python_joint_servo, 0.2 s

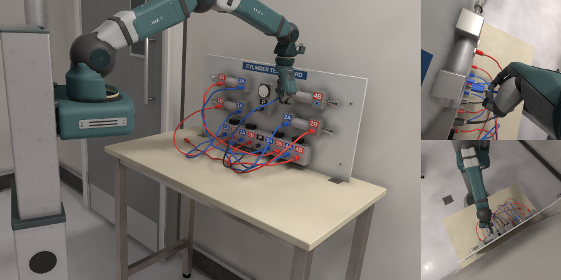R joints -7 55 57 67 101, 720 106 1110, 7 60 -80, -5 -79 -60, 0, tips 18 35 106, 19 50 108, 7 46 62. Torso joints 795. Base. Camera -115 -1030 1396, 42 85 -31, 90 -43 5
arm.servo_j([-0.115, 0.955, 1.001, 1.164, 1.769])
arm.gripper.move(0.000)
arm.move_thumb(0.018, 0.035, 0.106)
arm.move_index(0.019, 0.050, 0.108)
arm.move_middle(0.007, 0.046, 0.062)
torso.move(0.795)
base.move(0.000, 0.000, 0.000)

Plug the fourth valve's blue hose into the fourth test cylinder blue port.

arm.servo_j([-0.114, 0.966, 0.984, 1.170, 1.768])
arm.move_thumb(0.019, 0.047, 0.100)
arm.move_index(0.022, 0.038, 0.100)
arm.move_middle(0.007, 0.046, 0.061)
